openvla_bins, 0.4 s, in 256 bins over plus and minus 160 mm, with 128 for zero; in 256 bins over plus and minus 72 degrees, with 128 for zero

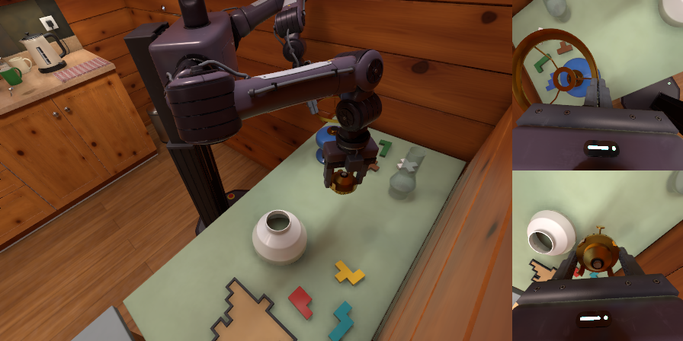R 224 26 634, 11 70 71, 99 -12 -4, 71. L 203 -213 865, 38 83 41, -91 41 3, 2. Base. Camera 1501, -11 -69 -71

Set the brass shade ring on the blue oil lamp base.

128 128 128 128 128 128 143 128 128 128 128 128 128 0 129 127 130
